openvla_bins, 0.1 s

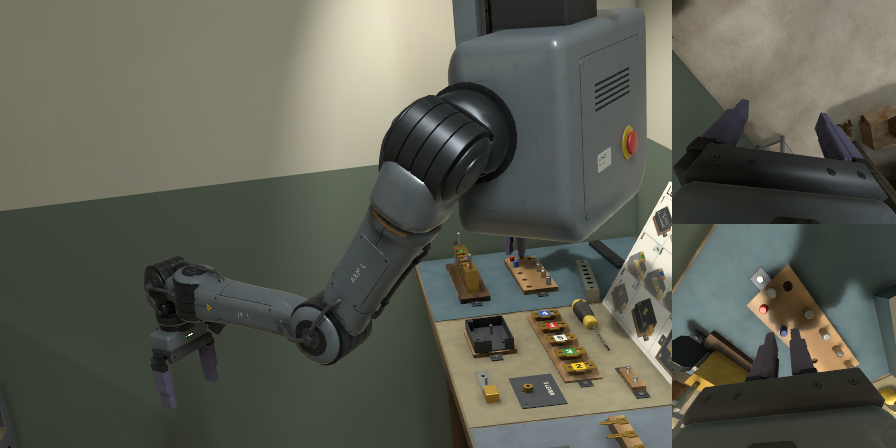R 448 64 2057, 12 95 29, 87 4 -50, 20. L -263 293 1486, 12 95 29, -59 31 -75, 94. Camera 777, -12 -95 -29

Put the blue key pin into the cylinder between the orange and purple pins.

129 133 130 128 129 126 56 128 128 128 128 128 128 255
